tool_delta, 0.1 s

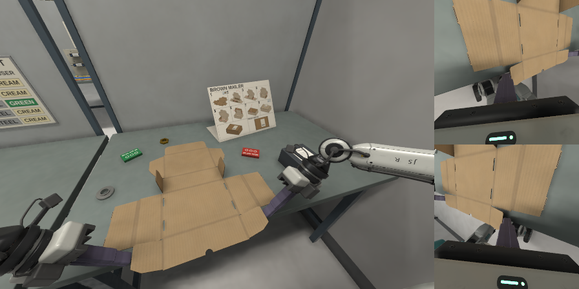R 163 445 246, -52 84 -16, 80 54 26, 0. L -232 445 123, 52 84 16, 80 -54 25, 0. Base. Camera 1274, 0 59 81, 100 0 0

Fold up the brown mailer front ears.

R500495510505501501500 L500505510496500500502 B500500500
